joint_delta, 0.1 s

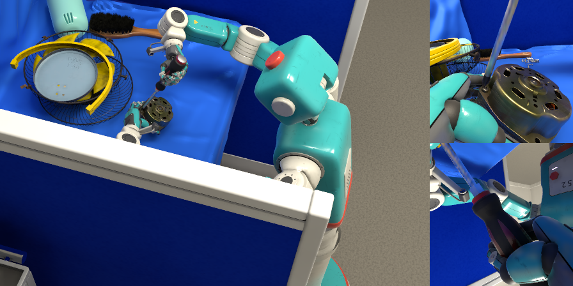R joints 95 32 -56 62 -31 90 -10, 419 -36 206, 20 96 19, -80 27 -53, 0, tips 11 28 78, 14 35 80, 3 29 77, -8 31 78, -18 35 71. L joints 75 5 -32 46 95 -72 -18, 462 -44 42, -41 -66 -63, -70 67 -25, 63, tips 9 15 78, 14 -71 81, 2 -71 82, -8 -70 80, -19 -66 69. Torso joints 164. Camera 67 981 1457, 12 -57 -81, -96 -27 4

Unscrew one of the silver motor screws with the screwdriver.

R459577504689467286580501t501525483i499488494m500501500r500501500l502497499 L496500499505499502501498t496489503i500515503m501510502r500504501l500500500
